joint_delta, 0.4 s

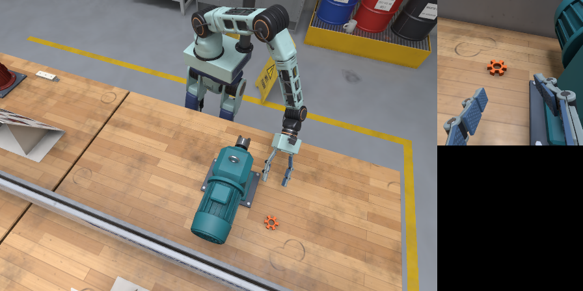R joints -72 61 3 92 81 -51 122, 405 552 110, 83 17 -53, 40 -85 35, 81. Torso joints 430. Base. Camera 859 556 1018, -44 -27 -86, -52 86 0

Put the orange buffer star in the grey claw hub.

R669547601297703617243500 B500500500
